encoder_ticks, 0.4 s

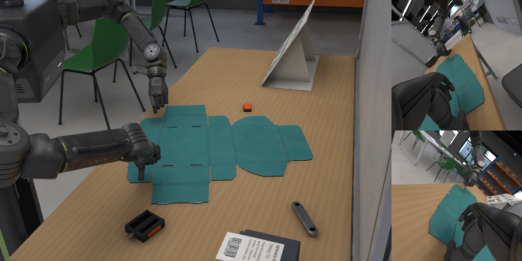R joints 53 70 -81 117 107 -40 -60, 377 -175 32, 2 16 -99, 9 98 16, 28, tips 13 11 90, 13 67 91, 5 37 63, -8 34 56, -18 33 50. L joints 85 69 -118 117 121 -30 -69, 376 178 31, 1 -16 -99, -9 98 -16, 28, tips 13 -11 90, 13 -67 91, 5 -37 63, -8 -34 56, -18 -33 50. Torso joints 682. Base. Camera 541 -1119 664, -2 88 -48, 100 0 -4
2649,2850,1130,3380,3270,1591,1366,28,13,11,90,13,67,91,5,37,63,-8,34,56,-18,33,50,3012,2832,703,3379,3428,1709,1266,28,13,-11,90,13,-67,91,5,-37,63,-8,-34,56,-18,-33,50,682,0,0,2048

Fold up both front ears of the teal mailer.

2629,2834,1122,3363,3260,1609,1353,28,13,11,90,13,67,91,5,37,63,-8,33,55,-18,33,50,2979,2815,706,3359,3433,1730,1243,28,13,-11,91,13,-67,91,5,-37,62,-9,-34,56,-17,-33,50,682,0,0,2048
